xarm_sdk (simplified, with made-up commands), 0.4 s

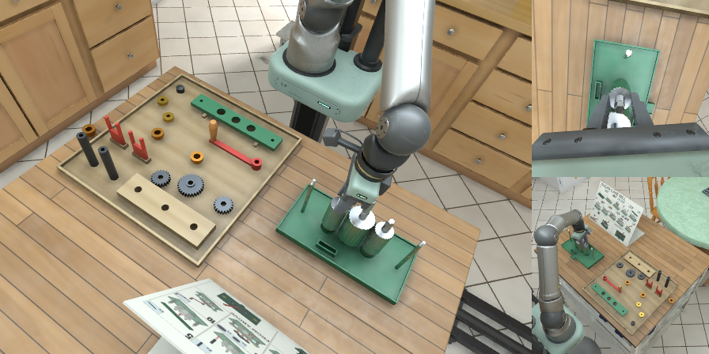R 489 308 129, 3 -13 -99, -97 -25 0, 31. Base. Camera 924 331 718, -54 -25 -81, -54 84 10
arm.set_servo_cartesian([489.2, 308.4, 129.3, -179.9, -7.8, -75.8])
arm.set_gripper_position(243)
base.move(0.0, 0.0, 0.0)

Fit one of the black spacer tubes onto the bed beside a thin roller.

arm.set_servo_cartesian([504.2, 269.6, 165.2, -180.3, -7.2, -74.3])
